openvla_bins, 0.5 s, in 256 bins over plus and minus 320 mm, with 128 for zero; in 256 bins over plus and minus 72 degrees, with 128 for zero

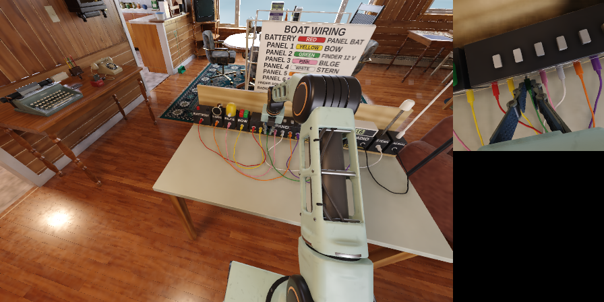R 225 -110 904, 9 40 91, 97 17 -18, 13. Base. Camera 638, 0 -70 -72

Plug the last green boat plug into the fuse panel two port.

129 125 130 128 128 128 15 128 128 128
